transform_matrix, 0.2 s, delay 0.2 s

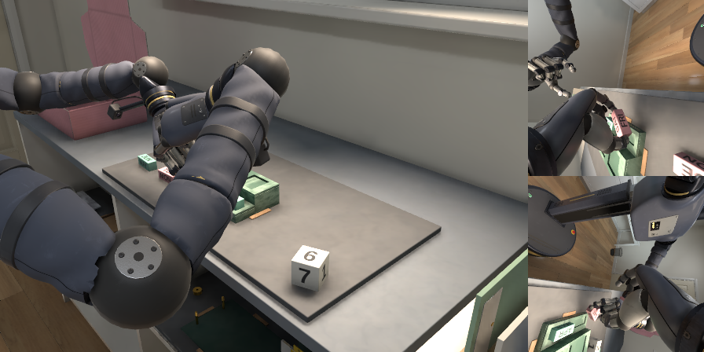R 453 -213 174, 33 59 -74, -87 50 1, 41, tips 15 8 124, 15 85 125, 6 44 74, -10 40 66, -21 39 60. L 520 -96 74, 33 -33 -88, 65 76 -5, 33, tips 15 -13 124, 15 -78 125, 6 -45 63, -10 -43 56, -22 -41 51. Camera 79 -845 487, 58 68 -44, 75 -66 -2
right matrix: -0.373 -0.867 0.331 0.453 -0.639 0.499 0.586 -0.213 -0.673 0.007 -0.740 0.174; gripper: 0.041; thumb: 0.015 0.008 0.124; index: 0.015 0.085 0.125; middle: 0.006 0.044 0.074; ring: -0.010 0.040 0.066; little: -0.021 0.039 0.060
left matrix: -0.688 0.649 0.326 0.520 0.558 0.760 -0.334 -0.096 -0.464 -0.047 -0.884 0.074; gripper: 0.033; thumb: 0.015 -0.013 0.124; index: 0.015 -0.078 0.125; middle: 0.006 -0.045 0.063; ring: -0.010 -0.043 0.056; little: -0.022 -0.041 0.051

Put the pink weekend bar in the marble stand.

right middle: 0.006 0.043 0.073
left matrix: -0.839 0.404 0.363 0.535 0.341 0.912 -0.228 -0.105 -0.424 -0.068 -0.903 0.077; gripper: 0.018; thumb: 0.016 -0.037 0.120; index: 0.017 -0.055 0.120; ring: -0.010 -0.044 0.056; little: -0.021 -0.041 0.051
